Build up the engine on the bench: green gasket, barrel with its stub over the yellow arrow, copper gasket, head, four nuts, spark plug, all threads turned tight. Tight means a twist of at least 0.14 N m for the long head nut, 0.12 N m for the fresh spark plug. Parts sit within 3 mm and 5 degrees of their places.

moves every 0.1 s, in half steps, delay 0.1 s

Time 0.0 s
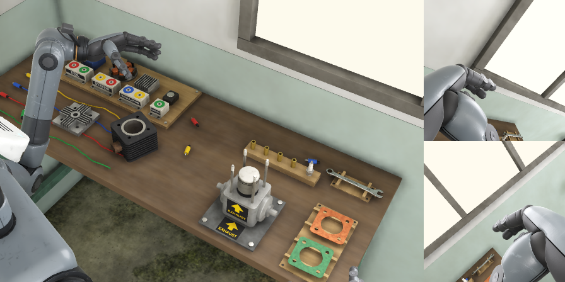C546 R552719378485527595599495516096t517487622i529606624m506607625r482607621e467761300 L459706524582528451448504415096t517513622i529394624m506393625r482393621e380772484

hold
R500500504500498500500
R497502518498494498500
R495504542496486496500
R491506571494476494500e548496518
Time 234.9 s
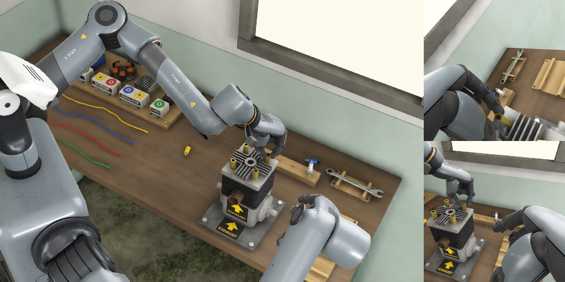C546 R545732423451582530552500586071t516487622i529605624m506544575r487540566e497732334 L538748487500600500411500455000t517465623i524443624m506455563r486458557e442683527

hold
Lt500501500i500499500
Lt500501500i500498500
Lt500504500i500496500m500500501
Lt500505499i500495500m500501505r500501505
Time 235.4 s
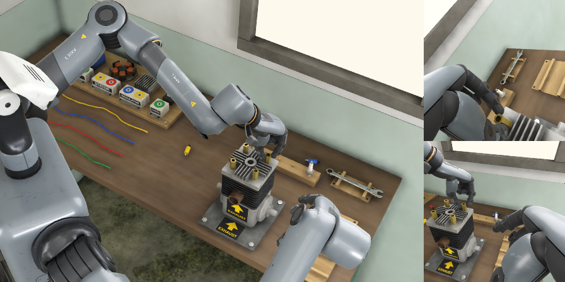C546 R546732423451582530552500586071t516487622i529605624m506544575r487540566e497732334 L538748487500600500411500455005t517469623i525440624m506455563r486458557e442683527

Lt500504500m500500506r500502506
Lt500501500m500500506r500502507
Lm500500506r500501505
Li500499500m500501505
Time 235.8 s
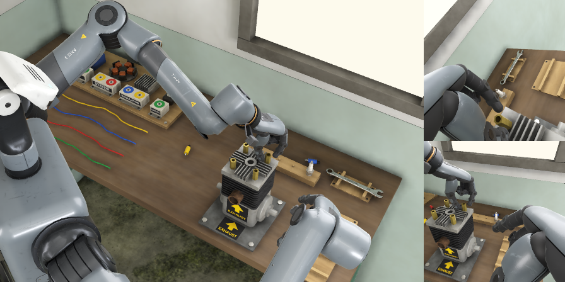C546 R546732423451582530552500586071t516487622i529605624m506544575r487540566e497732334 L538748487500600500411500455011t517473623i525436624m506455570r487460564e442683527

Lr500500502
L498488500
L494474502500502500500m500500501
L473472516500516500500e464482523
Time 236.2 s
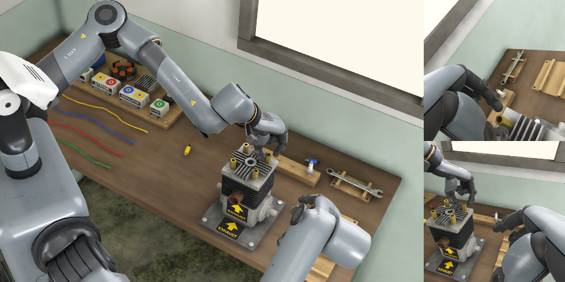C546 R546732423451582530552500586071t516487622i529605624m506544575r487540566e497732334 L538746487500600500411500455010t517472623i525435624m506456574r487460566e441683527

L448480532500530500500
L439498539500532500500
L447516536498528500500
L468526523498518500500
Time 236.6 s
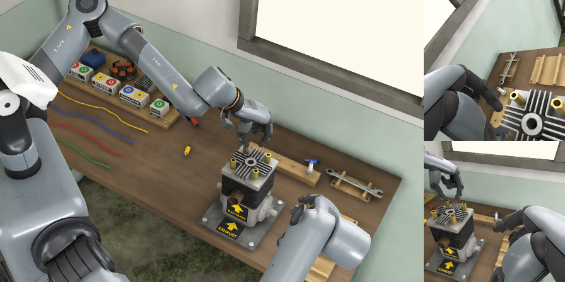C546 R545732423451582530552500586071t516487622i529605624m506544575r487540566e497732334 L529743493500600501404501472010t517472623i525435624m506456575r487460566e430681536

L490524505
L500516498
hold
hold
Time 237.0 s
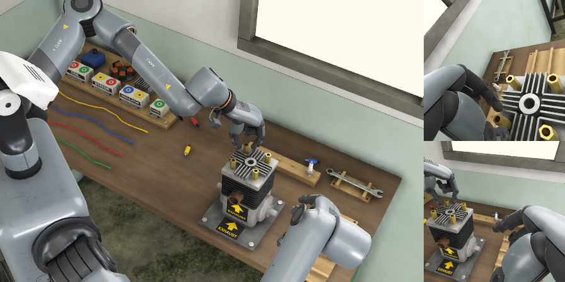C546 R546732423451582530552500586071t516487622i529605624m506544575r487540566e497732334 L525748495501600500402500479010t517472623i525435624m506456575r487460566e425684539

hold
hold
hold
L502500500502500502500t500498500i500501500
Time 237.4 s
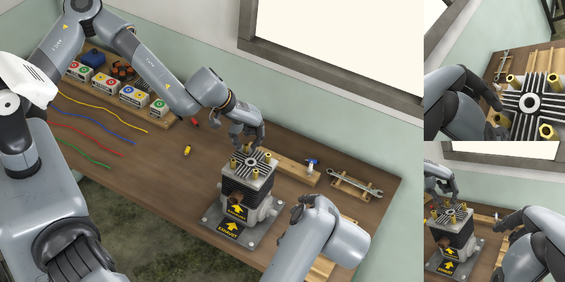C546 R546732423451582530552500586071t516487622i529605624m506544575r487540566e497732334 L524748495500600500402500479010t517472623i525435624m506456575r487460566e425684539

Lt500496500i500503500
hold
Lt500497500i500503500
Lt500497500i500503500
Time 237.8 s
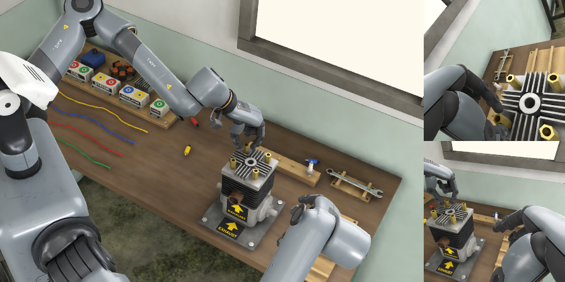C546 R546732423451582530552500586071t516487622i529605624m506544575r487540566e497732334 L525748495500600501402500479006t517469623i525438624m506456575r487460566e425683539

Lt500497500i500504500
L500498500500502500500t500501500i500504500
L500498502500516500500t500502500i500504500
L502500502500526498500t500499500i500501500
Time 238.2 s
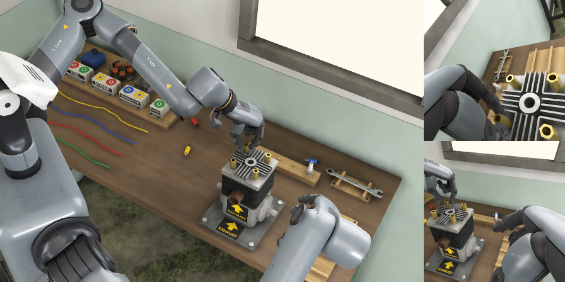C546 R546732423451582530552500586071t516487622i529605624m506544575r487540566e497732334 L525748495499600501402500482003t517468623i525441625m506456575r487460566e425683539

L500500500500520498500t501485496i499512495m500500499r500500499e492498503
Lt503473490i498522488m500500497r500500497
Lt504469486i498528484
Lt506469485i498529483m500500497r500500497
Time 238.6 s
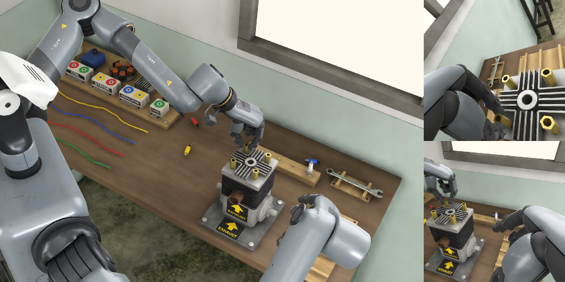C546 R546732423451582530552500586071t516487622i529605624m506544575r487540566e497732334 L525748495500600501400500493000t515465623i524444624m506456573r487460564e423683540

Lm500500497r500500497
L500498504500502500500t510468485i498530482m500500497r500500497
L502498502500516500500t510469485m500500497r500500497
L502498502500530500500m500500497r500500497
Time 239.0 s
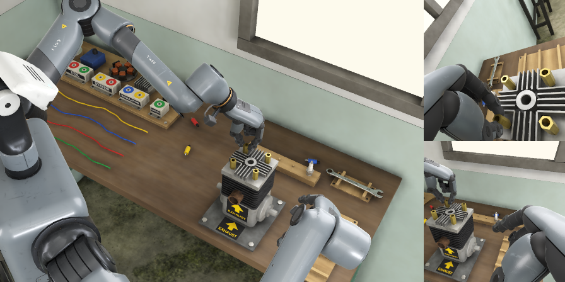C546 R546732423451582530552500586071t516487622i529605624m506544575r487540566e497732334 L525748495500600501400500496000t512464622i524445623m506456569r487460561e424683540

L502498502498534500500
L502496502500530500500t511468484m500500497r500499498
L502496502500518500500
hold
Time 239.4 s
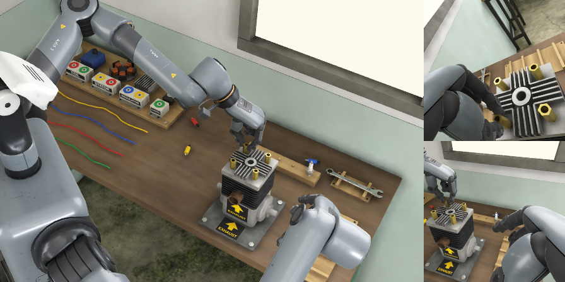C546 R545732423451582530552500586071t516487622i529605624m506544575r487540566e497732334 L525748495500600501401500516000t513464622i524445623m506456566r487460558e422685541

Lm500499498r500499499
hold
hold
L502498500500522500500
L502498500500544500500
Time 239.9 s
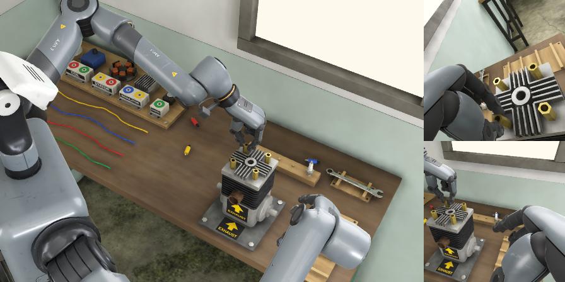C546 R546732423451582530552500586071t516487622i529605624m506544575r487540566e497732334 L525748495500600500402500521000t513464622i524445624m506455563r487458557e422685541

L502498500500552498500
L502498500500548498500e510514501
L502498500498530500500t511467484r500499500
hold
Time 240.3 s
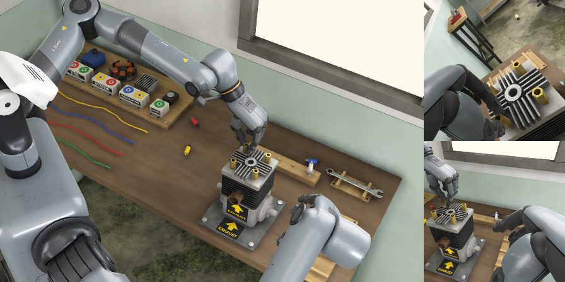C546 R546732423451582530552500586071t516487622i529605624m506544575r487540566e497732334 L525748495500600500415500552000t516465623i524444624m506455563r487458557e423688542

L500498498
L500498498500502500500
hold
hold
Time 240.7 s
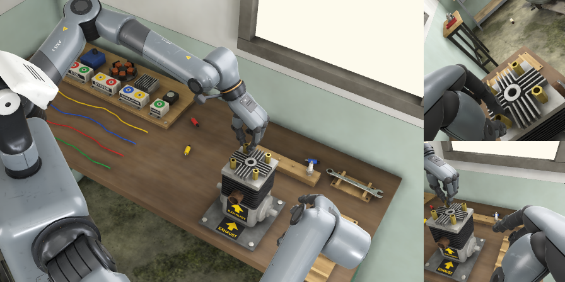C546 R546732423451582530552500586071t516487622i529605624m506544575r487540566e497732334 L525748495500600500416500555000t517465623i524444624m506455563r486457557e424688542

hold
L500498498500512500500
L500498498500524500500
L500498496500518500500
hold
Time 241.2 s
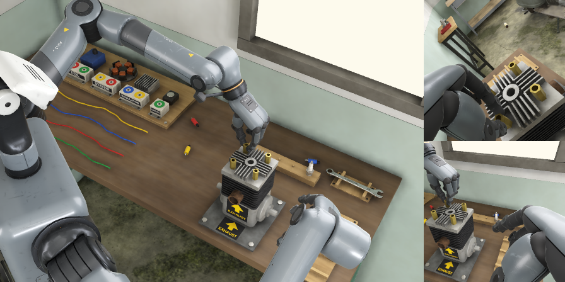C546 R546732423451582530552500586071t516487622i529605624m506544575r487540566e497732334 L525748495500600500421500562000t518466623i524444624m506455563r486457557e425690542

L498498496500502500500t506466483
hold
hold
hold
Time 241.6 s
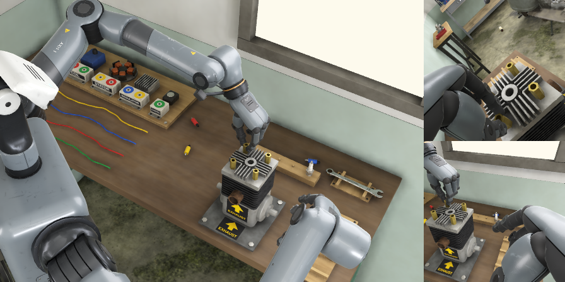C546 R546732423451582530552500586071t516487622i529605624m506544575r487540566e497732334 L525748495500600500423500564000t517466623i524444624m506455563r486457557e425691542

L500498498500510500500
L500498498500518500500
L500498498500514500500
hold
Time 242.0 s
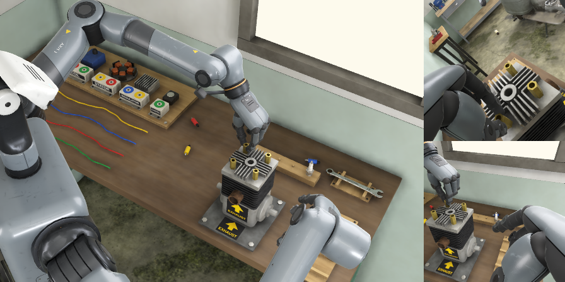C546 R546732423451582530552500586071t516487622i529605624m506544575r487540566e497732334 L526748495500600500427500569000t518466623i524444624m506455563r486457557e426692542

hold
Lt504472488i498525486
Lt501489497i499510496
Lt500501500i500499500
Li500499500
Lt500501500i500499500
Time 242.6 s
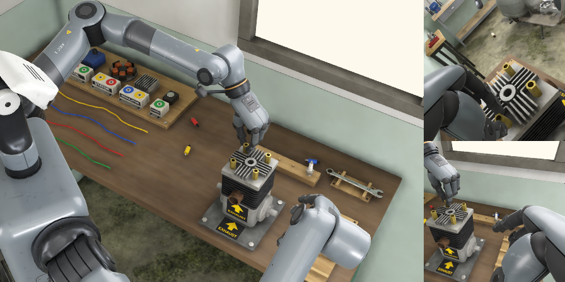C546 R546732423451582530552500586071t516487622i529605624m506544575r487540566e497732334 L526748495500600500429500570002t517467624i524442624m506455563r486457557e426692542

Lt500501500i500498500
Lt501504499i501495500m500500501r500500501
Lt500504499i500495500m500501505r500501505
Lt500503500m500502507r500503506
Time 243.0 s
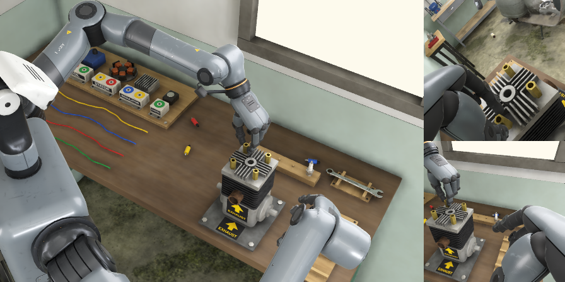C546 R546732423451582530552500586071t516487622i529605624m506544575r487540566e497732334 L526748495500600500429500571008t518471623i525438624m506455564r486457557e426692542

Li500498501m500501508r500502507
Lt499500501m500500506r500501505
Li500499500m500499504
Lr500500502
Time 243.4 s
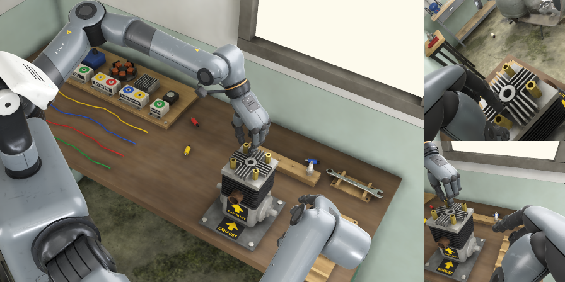C546 R546732423451582530552500586071t516487622i529605624m506544575r487540566e497732334 L526748495500600500429500571011t517473624i525435625m506456573r487460565e426692542

L500488500m500500501
L500476496500496500500
L502474480500474500500e495466490
L507480459500452500500
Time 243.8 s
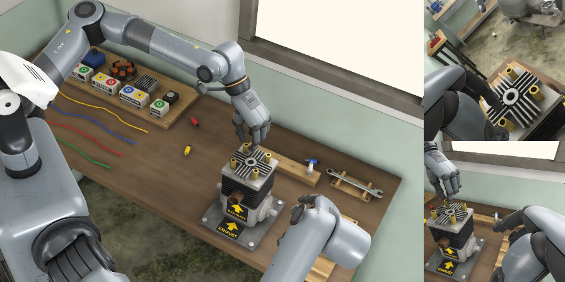C546 R546732423451582530552500586071t516487622i529605624m506544575r487540566e497732334 L526745494500600500426500568011t517473624i525435625m506456574r487460567e426691542

L510486447500440500500
L510494443500434500500
L510500445500432500500
L510502447500434500500
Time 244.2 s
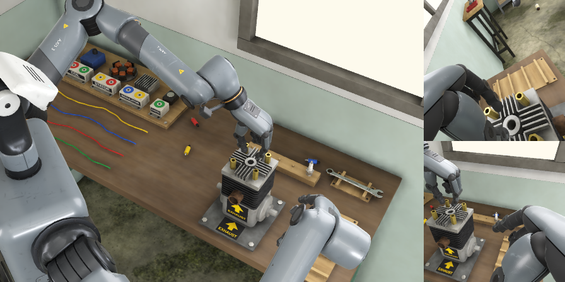C546 R546732423451582530552500586071t516487622i529605624m506544575r487540566e497732334 L528742483500600501404500528011t517473624i525435625m506456575r487460567e427681537

L510512453500442500500
L507524461500454500500
L504524480500474498500
L502520494
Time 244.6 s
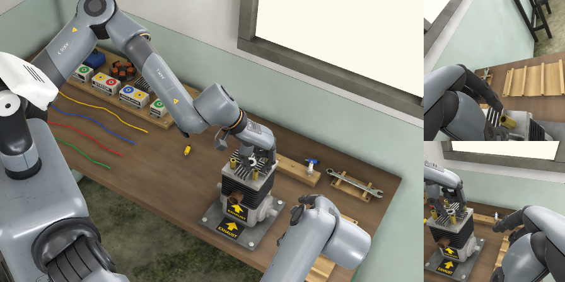C546 R546732423451582530552500586071t516487622i529605624m506544575r487540566e497732334 L530746473500600501401500489011t517473624i525435625m506456575r487460567e436677528

L498514502498498500500
Le500496498
hold
hold
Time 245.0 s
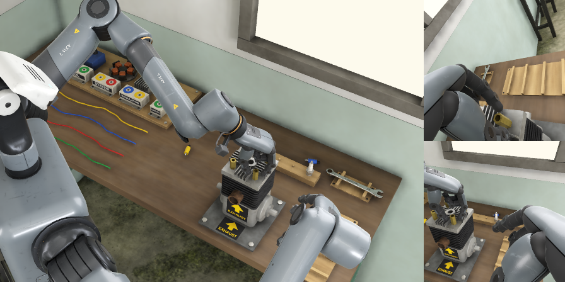C546 R546732423451582530552500586071t516487622i529605624m506544575r487540566e497732334 L530748474500600500401500487011t517473624i525435625m506456575r487460567e438678528

hold
Lt500494499i500504500
L500498500500498500500
Lt500494500i499504500
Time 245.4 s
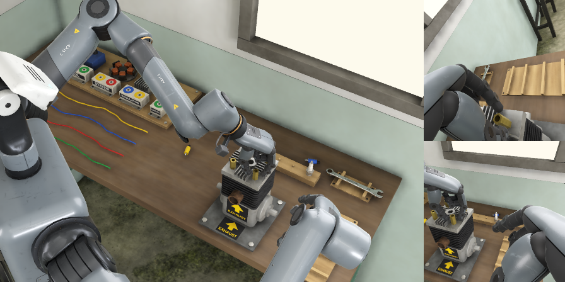C546 R546732423451582530552500586071t516487622i529605624m506544575r487540566e497732334 L530748473500600500401500487007t517470624i525437625m506456575r487460567e438678527

Li499505500
Lt500502500
Li499505500
L500500500500504500500t501494499i500504499
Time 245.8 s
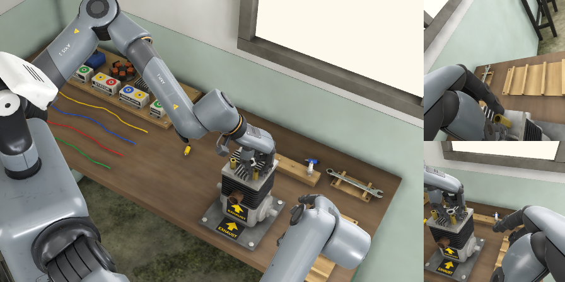C546 R546732423451582530552500586071t516487622i529605624m506544575r487540566e497732334 L530748473500600500401500486003t516469624i525441625m506456575r487460567e438677527

L500500500500516500500t502481494i499515493m500500498r500500498
L500500500500526500500t502477493i498519491m500500497r500500497
L500500502500520500500t503479492m500500497r500500497
Lt505477492i498521490m500500497r500500497
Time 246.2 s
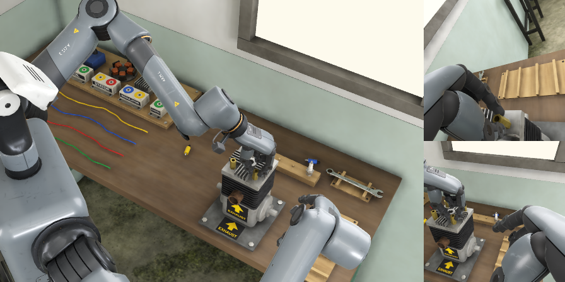C546 R546732423451582530552500586071t516487622i529605624m506544575r487540566e497732334 L530748473500600500400500499000t514465623i524444624m506456572r487460564e437678529

Lt506474490i498524488m500500497r500500497
Lt507471487i498527485m500500497r500500497
Lt508468485i498529483m500500497r500500497
L502498504500508500500t509466483i497531480m500500497r500500497
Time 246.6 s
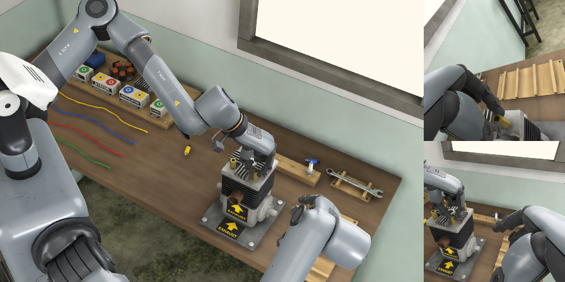C546 R546732423451582530552500586071t516487622i529605624m506544575r487540566e497732334 L530748473500600500400500501000t513464623i524445624m506456568r487460561e436679529

L502498504500526500500t510466483m500500497
L502498504500542498500m500500497r500499498
L504498504500548498500e493506511
L504496504500542500500t514467484i498530482m500499498r500499499
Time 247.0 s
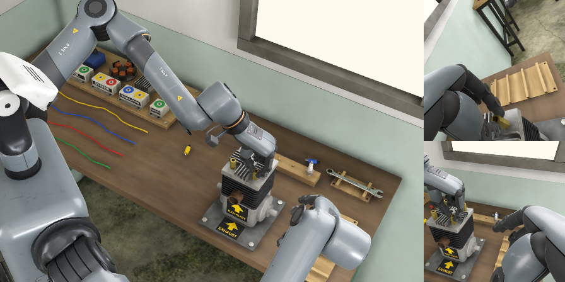C546 R545732423451582530552500586071t516487622i529605624m506544575r487540566e497732334 L530748472500600500403500524000t510463622i524446623m506456565r487459558e435680531

L504496506500522500500
Lt515467483r500499499
hold
hold
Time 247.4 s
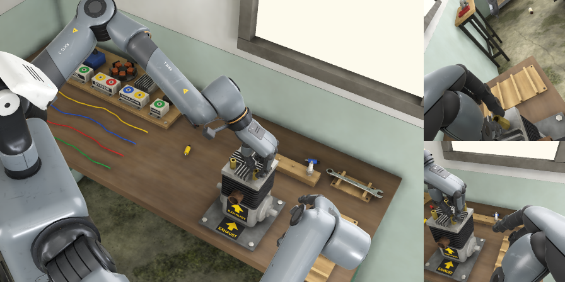C546 R545732423451582530552500586071t516487622i529605624m506544575r487540566e497732334 L530748473500600500407500538000t511464622i524446624m506455563r487458557e435681532

L504498504500500500500
L504498504500510500500
L504498504500530500500
L504498502500544500500
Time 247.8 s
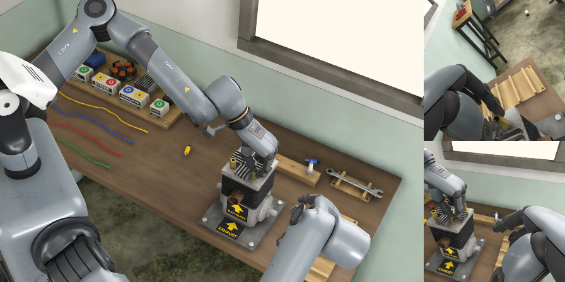C546 R545732423451582530552500586071t516487622i529605624m506544575r487540566e497732334 L530748473500600500410500544000t512464622i524445624m506455563r486458556e435682532

L504498502500548500500t514466483r500499500
L504498502500540498500
L504498502500522498500
hold
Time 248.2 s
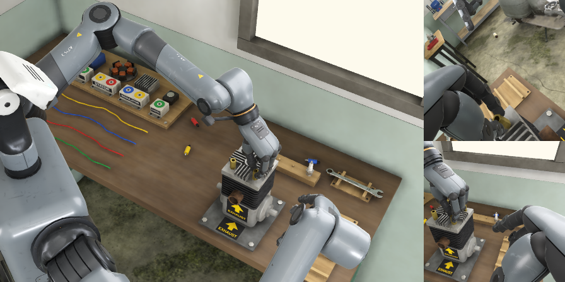C546 R545732423451582530552500586071t516487622i529605624m506544575r487540566e497732334 L530748473501600500428500569000t514464623i524445624m506455563r486457556e437688534

hold
hold
L502498500500520500500t513465482i498531481
L502498500500542500500e520530494
L504498498498550502500
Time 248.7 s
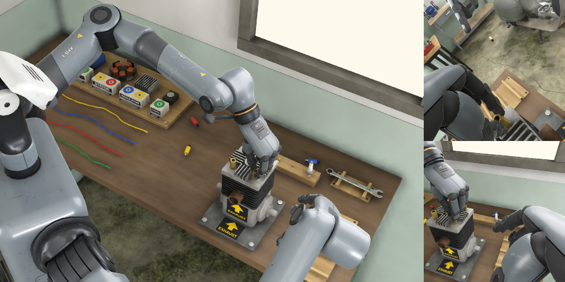C546 R545732423451582530552500586071t516487622i529605624m506544575r487540566e497732334 L530748473501600501433500574000t514464623i524445624m506455563r486457556e438690534

L504498498500546500500
L502498498500528500500
L502498498500510500500
hold
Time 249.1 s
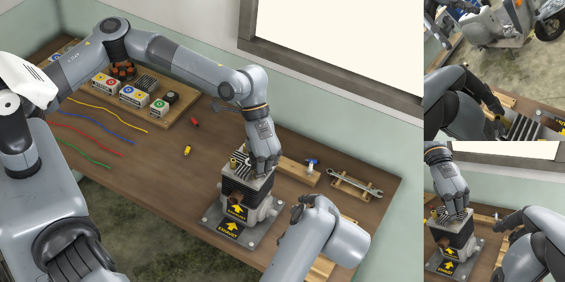C546 R546732423451582530552500586071t516487622i529605624m506544575r487540566e497732334 L530748473500600500459500591000t516465623i524444624m506455563r486457556e443697532

hold
L502500498500520500500
L502500496500540500500e524516478
L502500496500546502500
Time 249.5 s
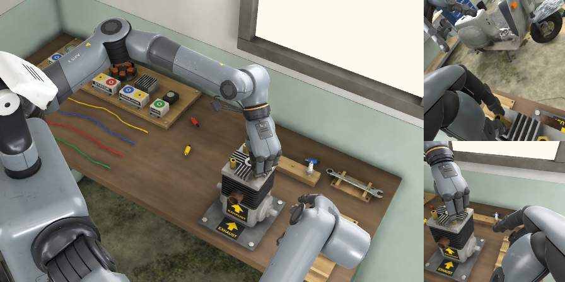C546 R545732423451582530552500586071t516487622i529605624m506544575r487540566e497732334 L531748473501600500465500594000t517464623i524445624m506455563r486457556e444698531

L500500496500544502500
L500500496500528500500
hold
hold
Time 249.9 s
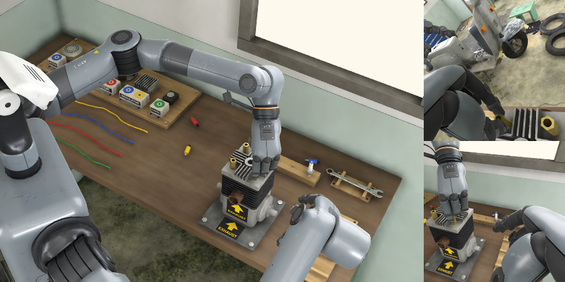C546 R546732423451582530552500586071t516487622i529605624m506544575r487540566e497732334 L531748472500600500494500600000t518465623i524445624m506455563r486457556e450702525

hold
L500500498500516500500
L500500496500532500500
L500500496500538500500
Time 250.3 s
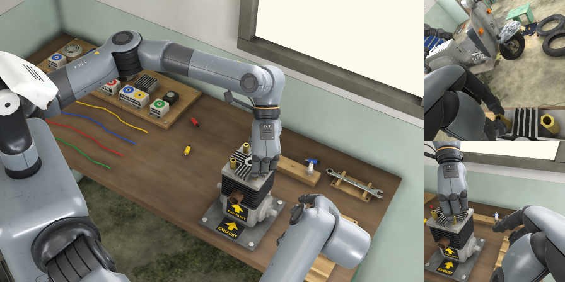C546 R545732423451582530552500586071t516487622i529605624m506544575r487540566e497732334 L531748472501600500499500600000t517465623i524444624m506455563r486457556e451702524

L500500496500538500500e523500462
L500500496500524500500
hold
hold
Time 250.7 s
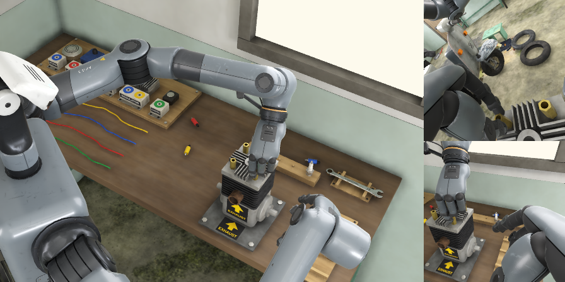C546 R546732423451582530552500586071t516487622i529605624m506544575r487540566e497732334 L531748472501600500523500597000t518465623i524444624m506455563r486457556e455703518

Lt506472488i498525487
Lt502490497i499509497
Lt500501500i500499500
Lt501501500i500499500
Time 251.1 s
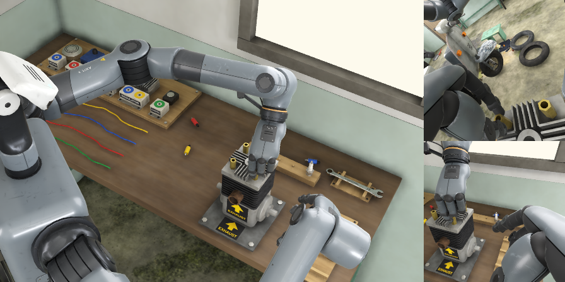C546 R545732423451582530552500586071t516487622i529605624m506544575r487540566e497732334 L531748472501600500524500597000t517466623i524444624m506455563r486457556e455703518

Lt501501500i500498500
Lt501501500i500498500
Lt500504500i500494500m500500502r500501502
L498500500t500505499m500501506r500501505
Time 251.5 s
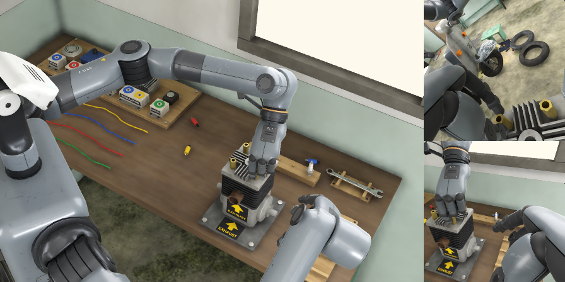C546 R546732423451582530552500586071t516487622i529605624m506544575r487540566e497732334 L531748472501600500524500597005t518470624i525441625m506455563r486457556e456703517

Li500495500m500500506r500501505
Lt499501500m500500506r500501505
Lm500500505r500501505
Lm500501505r500501504
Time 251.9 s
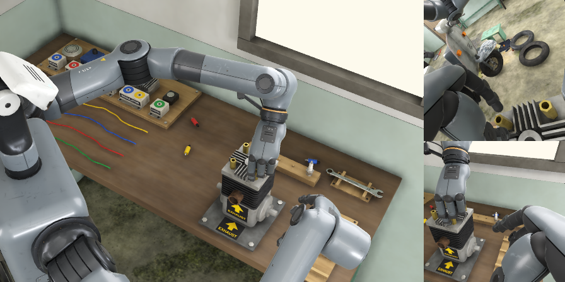C546 R546732423451582530552500586071t516487622i529605624m506544575r487540566e497732334 L531748472501600500524500597012t517474623i525435625m506456571r487459563e456703518

L500500500500494500500t500499500r500501503
L500500502500468500500
L500498504502438502500
L498498504500426502500e448472558
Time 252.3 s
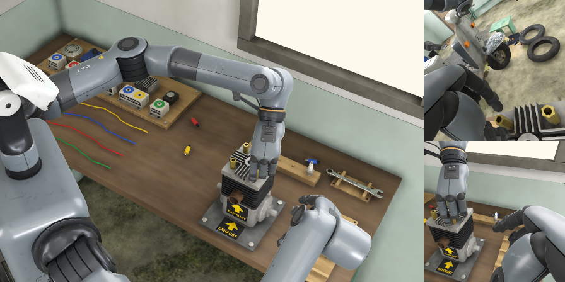C546 R546732423451582530552500586071t516487622i529605624m506544575r487540566e497732334 L531748472500600500507499600011t517473623i525435625m506457575r487460566e454703521

L498500504500424500500
L500498502500424498500
L500498500500424498500
L498500502500422500500
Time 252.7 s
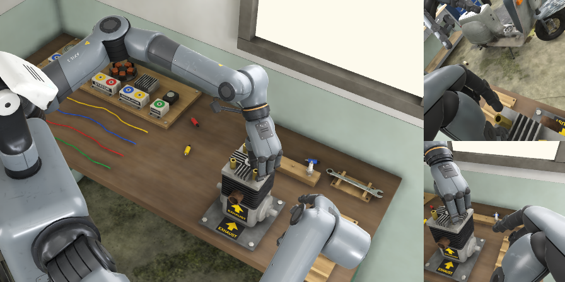C546 R545732423451582530552500586071t516487622i529605624m506544575r487540566e497732334 L531748473500600501457499590010t517473623i525435625m506457575r487460567e443696531

L496500502500422500500e468430498
L498498502500424500500
L498498500500424500500
L498500500498422500500
